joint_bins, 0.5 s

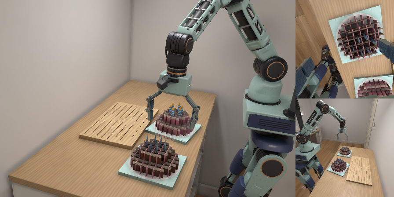R joints -19 35 43 96 -28 59 -14, 360 391 216, 1 0 -100, 100 -9 1, 138. Torso joints 433. Base. Camera 212 1281 669, 24 -90 -37, -96 -28 6

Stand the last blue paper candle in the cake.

done
